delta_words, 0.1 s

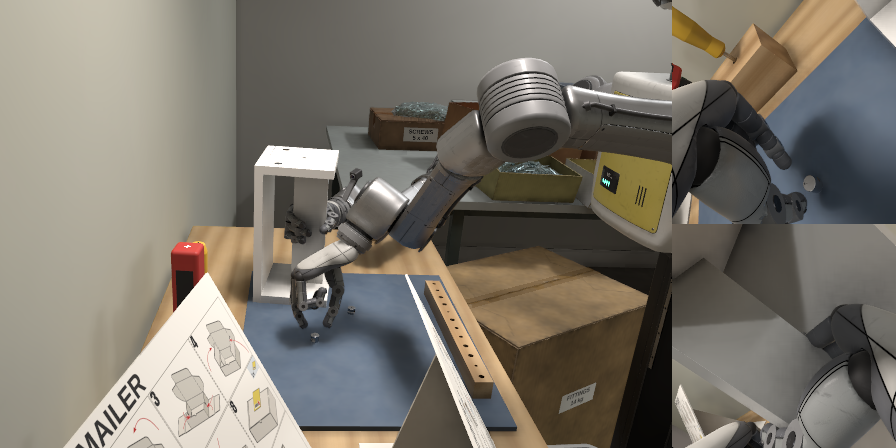R -26 433 1133, 8 1 -100, -100 -3 -8, 20, tips 15 25 131, 23 67 131, 6 55 130, -10 65 130. L -5 539 960, 5 97 -24, 99 -2 12, 13, tips 15 -31 134, 16 -72 135, 6 -47 80, -11 -43 71. Base. Camera 590, 2 35 94, 100 -6 0

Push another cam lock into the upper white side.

R up 1 near 1 tipleft 1 close 15t493542484i499486496m500493497r500497499 L down 13 away 1 open 1t500501500i500500500m500500500r500500499 B500500500
